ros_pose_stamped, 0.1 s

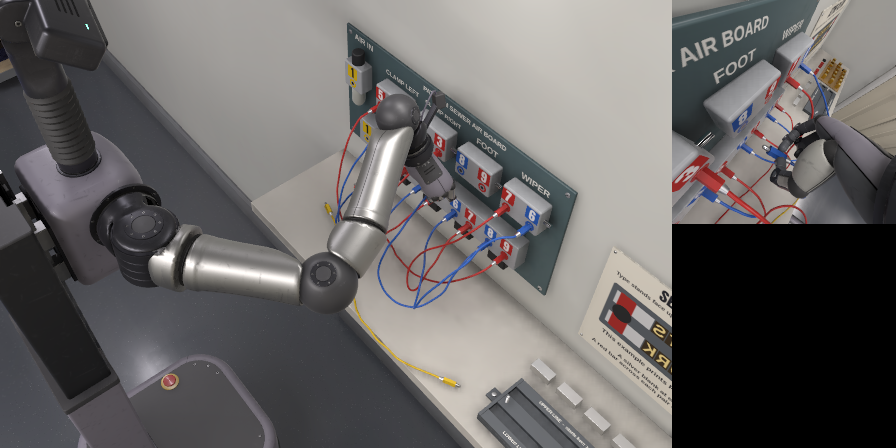R 555 -283 262, 31 33 -89, 0 -94 -34, 1, tips 10 28 91, 17 46 91, 5 38 53, -9 37 47. Base. Camera -102 -914 1269, 36 52 -77, 80 -60 -4
pose: {position: {x: 0.5551, y: -0.2826, z: 0.2621}, orientation: {x: -0.972, y: 0.025, z: -0.155, w: 0.172}}
gripper: {position: 0.0009}
thumb: {thumb_x: 0.0104, thumb_y: 0.0285, thumb_z: 0.0909}
index: {index_x: 0.0166, index_y: 0.0459, index_z: 0.0912}
middle: {middle_x: 0.0051, middle_y: 0.0380, middle_z: 0.0525}
ring: {ring_x: -0.0089, ring_y: 0.0369, ring_z: 0.0470}
base: {forward: 0.0000, left: 0.0000, turn_left: 0.000}

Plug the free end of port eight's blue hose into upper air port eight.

pose: {position: {x: 0.5602, y: -0.2828, z: 0.2611}, orientation: {x: -0.972, y: 0.055, z: -0.157, w: 0.165}}
gripper: {position: 0.0000}
thumb: {thumb_x: 0.0124, thumb_y: 0.0377, thumb_z: 0.0872}
index: {index_x: 0.0179, index_y: 0.0348, index_z: 0.0830}
middle: {middle_x: 0.0051, middle_y: 0.0380, middle_z: 0.0526}
ring: {ring_x: -0.0089, ring_y: 0.0368, ring_z: 0.0470}
